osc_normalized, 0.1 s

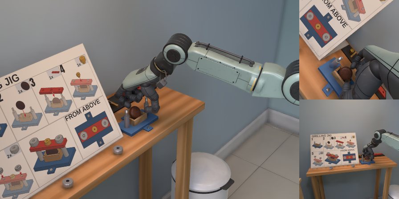R 491 -402 45, -7 -7 -99, 69 -72 0, 29, tips 22 23 129, 22 89 131, 8 53 89, -14 48 79. Base. Camera 945 727 801, -34 -79 -51, -92 40 0

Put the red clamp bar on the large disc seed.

[-0.014, 0.018, 0.002, -0.007, 0.011, -0.004, 0.50, 0.000, 0.000, 0.000, 0.000, 0.000, 0.000, 0.000, 0.000, 0.000, 0.000, 0.000, 0.000, 0.000, 0.000, 0.000]
